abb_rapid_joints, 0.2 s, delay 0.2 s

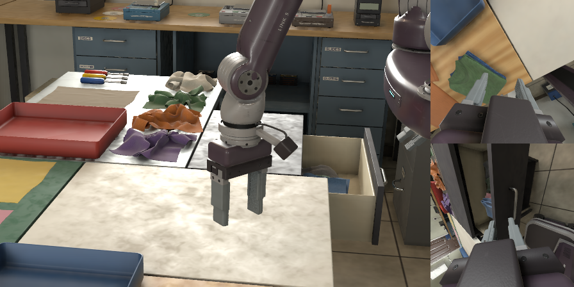R joints 123 90 -10 98 -126 -46 83, 19 -492 820, 71 2 -70, -69 -17 -70, 28. L joints 23 30 33 92 0 25 -69, 411 339 974, 0 0 -100, -70 -71 0, 62. Torso joints 830. Base. Camera 329 1336 1456, 11 -93 -34, -99 -13 2
T_ROB_R: MoveAbsJ [122.9,89.6,-9.5,97.8,-126.1,-46.4,83.4], vmax, fine, tool0;
T_ROB_R: g_MoveTo 27.9;
T_ROB_L: MoveAbsJ [23.4,30.4,33.2,91.7,0.5,24.7,-68.5], vmax, fine, tool0;
T_ROB_L: g_MoveTo 61.6;
Set_torso [829.5];
Set_base [0.0,0.0,0.0];

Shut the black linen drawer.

T_ROB_R: MoveAbsJ [124.0,98.9,-10.0,86.5,-128.1,-51.2,92.6], vmax, fine, tool0;
T_ROB_L: MoveAbsJ [23.4,30.4,33.2,91.7,0.4,24.7,-68.4], vmax, fine, tool0;
